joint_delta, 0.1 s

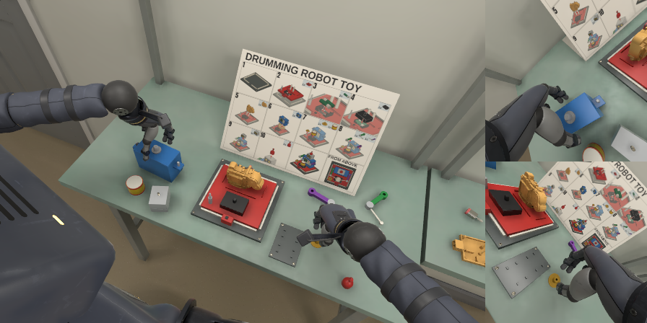R joints 4 98 -24 129 61 -37 36, 423 -347 850, 0 0 -100, 96 27 0, 28, tips 15 26 124, 24 68 126, 6 69 125, -10 40 66, -22 39 60. L joints 81 41 -81 107 66 -81 55, 524 127 889, -24 5 -97, -95 20 25, 78, tips 15 0 124, 24 -93 126, 6 -93 125, -10 -41 66, -21 -39 59. Torso joints 617. Base. Camera 36 -214 1591, 59 12 -80, 27 -96 5

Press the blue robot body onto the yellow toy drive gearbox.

R500500500500500500500501t500500500i500500500m500500500r500500500l501500500 L482505492507481513506491t500496500i500504500m500504500r500500500l499500500 B500500500
